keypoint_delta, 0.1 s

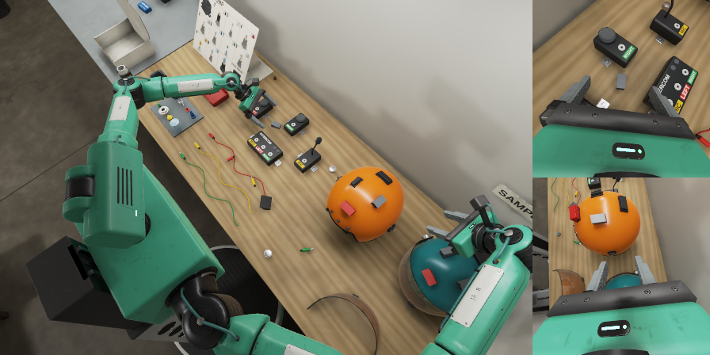R 340 874 289, -37 76 53, 79 -5 61, 51. L -129 1141 872, 64 71 -29, -41 -1 -91, 110. Base. Camera 1205, -11 89 45, 99 12 0

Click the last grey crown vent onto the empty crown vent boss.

R500500500 L501502499505500512495500490 B500500500
